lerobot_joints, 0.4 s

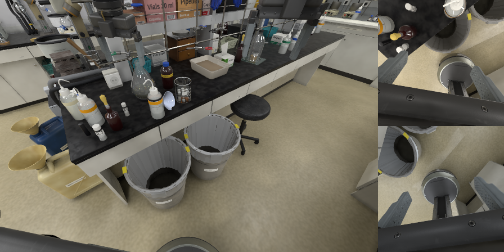R joints 144 -6 -143 60 -84 73 131, 553 -134 1200, 0 0 -100, 0 -100 0, 110. L joints 139 15 -138 66 -83 51 120, 592 295 1146, 6 3 -100, -8 -100 -3, 110. Torso joints 633. Camera 130 12 1332, 70 10 -71, 15 -99 0
{"right_j1.pos": 144.3, "right_j2.pos": -5.6, "right_j3.pos": -142.5, "right_j4.pos": 59.7, "right_j5.pos": -83.6, "right_j6.pos": 72.9, "right_j7.pos": 130.9, "right_grip.pos": 100, "left_j1.pos": 138.8, "left_j2.pos": 15.0, "left_j3.pos": -137.5, "left_j4.pos": 66.5, "left_j5.pos": -83.4, "left_j6.pos": 50.7, "left_j7.pos": 120.3, "left_grip.pos": 100, "t1.pos": 633.3}

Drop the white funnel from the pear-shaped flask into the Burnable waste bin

{"right_j1.pos": 144.3, "right_j2.pos": -5.6, "right_j3.pos": -142.6, "right_j4.pos": 59.6, "right_j5.pos": -83.6, "right_j6.pos": 73.0, "right_j7.pos": 130.9, "right_grip.pos": 100, "left_j1.pos": 131.8, "left_j2.pos": 12.7, "left_j3.pos": -124.5, "left_j4.pos": 60.5, "left_j5.pos": -80.7, "left_j6.pos": 32.4, "left_j7.pos": 113.9, "left_grip.pos": 100, "t1.pos": 633.4}
